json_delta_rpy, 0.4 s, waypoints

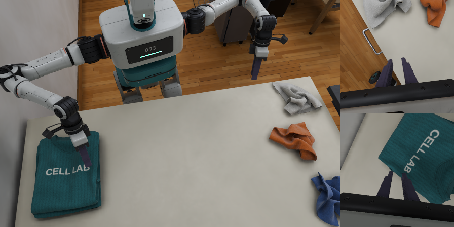R 460 -381 951, 42 -12 -90, -89 -26 -38, 28. L 307 458 921, 30 -7 -95, 83 -47 29, 28. Base. Camera 830 -144 1871, -44 14 -89, 34 94 -2

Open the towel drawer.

{"right": {"position": {"x": 0.0, "y": -0.2, "z": -0.4}}, "left": {"position": {"x": -77.9, "y": 82.1, "z": -110.5}, "rotation": {"roll": -7.8, "pitch": -4.8, "yaw": 17.7}, "grip": 0.24}}
